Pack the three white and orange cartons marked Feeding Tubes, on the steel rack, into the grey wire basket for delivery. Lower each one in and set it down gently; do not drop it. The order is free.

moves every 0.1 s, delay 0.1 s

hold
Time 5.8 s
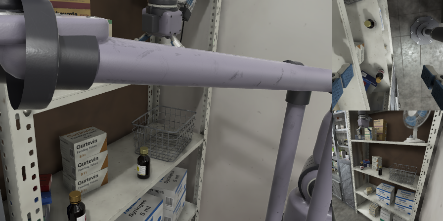C519 R499540414498599513578509439106

R501501499499501501500
R503502497497502502500
R504502497497502502500
hold
hold
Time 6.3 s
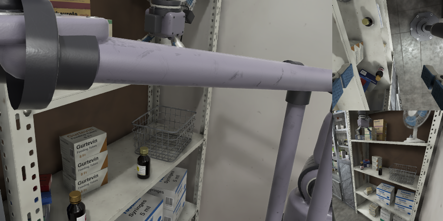C519 R500540413496599510577509437106

R500501499499500500500
R502504498497501502500
R504508496495502504500
R505513494493504506500
R506518492490505508500
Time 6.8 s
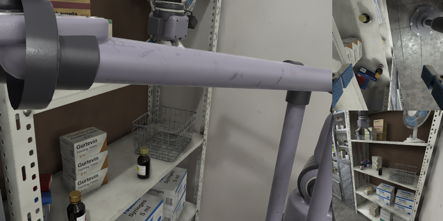C519 R502544412491600503574509433106

R504522492488506510500
R502524493487506511500
R498524496487505512500
R494524498488505512500
R490524499488505512500
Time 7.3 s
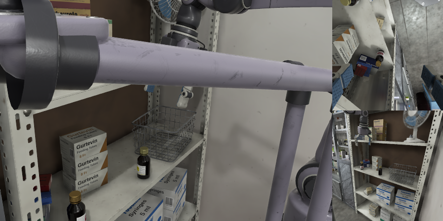C519 R501557409470594483565507424106

R488524501488505513500
R485523503489504513500
R482522505489503513500
R478521507489503513500
R475521508489503513500
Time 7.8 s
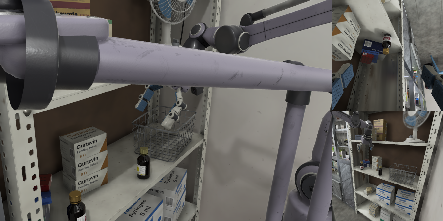C519 R492569411447578467558505419106

R472520509490502514500
R470519510490502514500
R467518513490502514500
R466517514490500514500
R464515514490498513500
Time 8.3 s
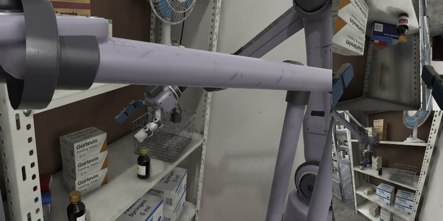C519 R476579417428554456554504416106

R462513515491497511500
R466510513494495507500
R472506511496494505500
R480503508497496503500
R488502505499497501500
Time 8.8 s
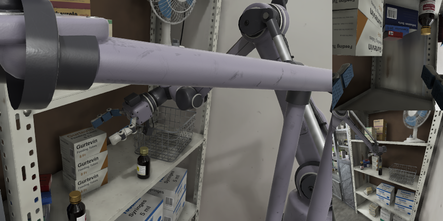C519 R459584423426538444561502421106

R495501502
R499500501500500500500
hold
hold
R493499503501500499500
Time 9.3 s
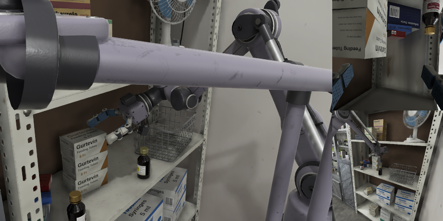C519 R458584424427538443562502421106

R485499506501501498500
R479502509502501498500
R477505512502501498495
R480509511500500499500
R485512507498498501491
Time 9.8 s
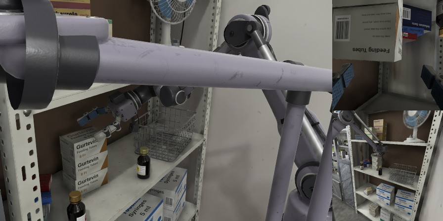C519 R448586429428542445561502421101

R490512502497493504500
R494510498496488504496
R496508495496486502500
R496507493498487500497
R494504491500492499500
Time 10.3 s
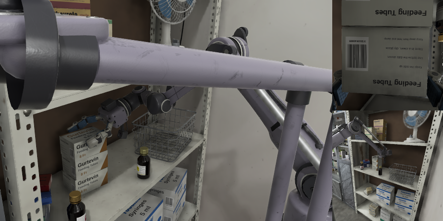C519 R444591428439535429576500435090

R493501490
R495500493
hold
hold
R500500501500500500479
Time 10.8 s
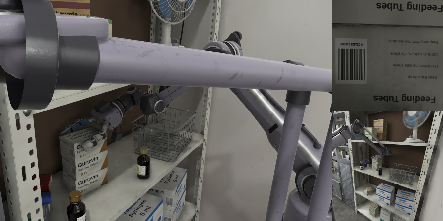C519 R442591425441536428577500436090

hold
R500500500
hold
R500500500500500500496
hold
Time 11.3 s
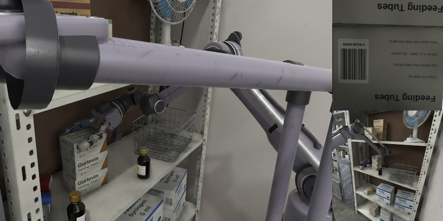C519 R442591425441536428577500437070

hold
hold
R501497500500501500500
R502494501500503500500
R507493505500508500500
R513495510500513500500
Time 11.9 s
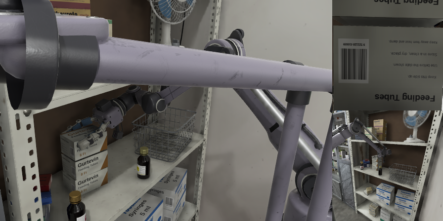C519 R443589426437536431574500432070

R517496515502517499500
R518496517503518497500
R518497519503518496500
R519498521503518496500
R519498521503518496500
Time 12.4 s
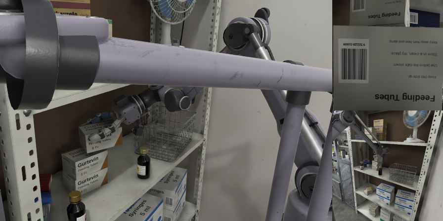C519 R453588435420542457548500412070

R519499522503518495500
R518499522502518495500
R519498524501518496500
R519498524501518496500
R519497525501518496500
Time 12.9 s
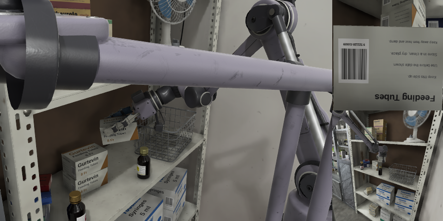C519 R463587448414549487516501401070

R519497525500519495500
R519497526500519495500
R519496527500519496500
R519496527500519497500
R518496527500518497500
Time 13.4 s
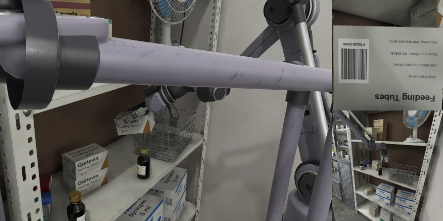C519 R474585462419556516480500402070

R518496528499518498500
R519497529499519498500
R519498528499519498500
R519499528499519499500
R518500529499519499500
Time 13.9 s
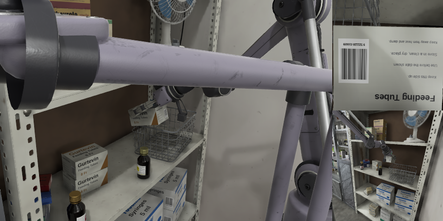C519 R484584477431559541448499414070

R517503528500519499500
R517505528500519499500
R517507527500519500500
R517509527499520500500
R516510525499519500500
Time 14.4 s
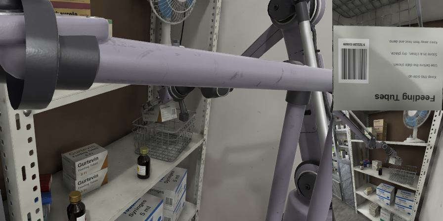C519 R494587492450560562422499438070

R514510523500517499500
R510508517500513500500
R507505511500509500500
hold
R501501502
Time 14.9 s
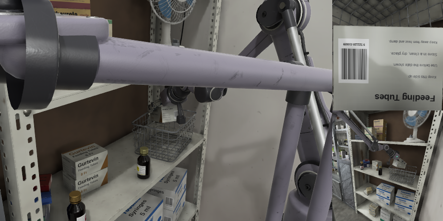C519 R499591500464560571411499455070

hold
R500500500
R501500500500501500500
R503503504500504500500
R504507510500508500500
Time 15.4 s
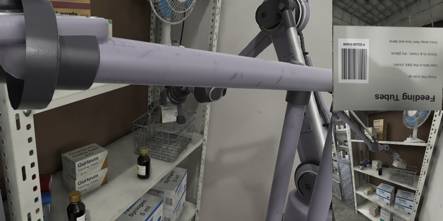C519 R499591501466560572409500458070

R506511516499512500500
R508513519498516499500
R510514520498518499500
R511514520497518499500
R513515519498518500500
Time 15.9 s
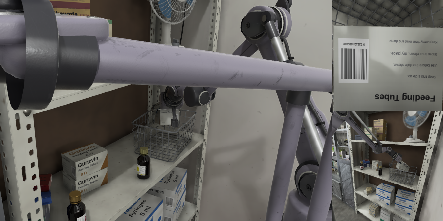C519 R504598511488563577401500484070

R514518516499518500500
R512519511501518499500
R511519508503517499500
R510520506505516499500
R511520506506515499500
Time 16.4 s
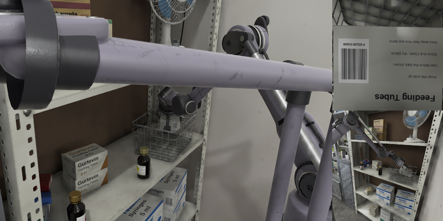C519 R510608517513560579401500517070

R511517506506512499500
R509514506505508499500
R505512504
R502511502
R501508500500500500500
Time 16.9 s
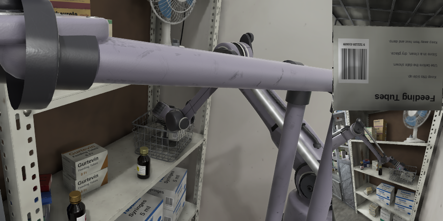C519 R514616520524554581404500529070

R500506500
R499504498
R499503496
R498503494
R498503495
